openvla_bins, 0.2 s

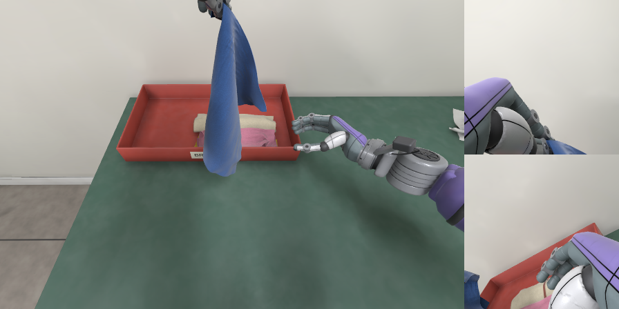R 159 -46 483, -94 9 32, 12 -81 58, 55, tips 15 11 124, 21 82 125, 4 82 125, -13 83 122. L -18 -205 281, 28 13 95, -32 95 -3, 0, tips 15 -44 125, 22 -51 126, 4 -45 124, -13 -47 122. Base. Head 0 54. Camera 550, 0 -59 -81

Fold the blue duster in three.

126 122 124 126 131 126 121 128 133 128 128 124 128 128 124 128 128 124 128 128 127 129 128 124 123 0 128 128 128 128 128 128 128 128 128 128 128 128 128 128 128 128 128
